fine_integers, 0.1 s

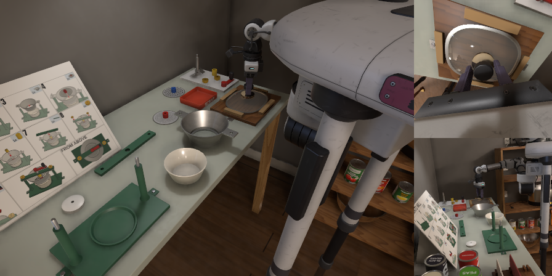R 642 -156 875, 0 0 -100, 77 -64 0, 47. Base. Camera -64 517 1360, 66 -44 -61, -56 -83 1
64216,-15568,87509,28442,13276,28,4719,0,0,0

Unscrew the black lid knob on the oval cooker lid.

64217,-15579,87513,28438,13306,17,2819,-6,-6,0
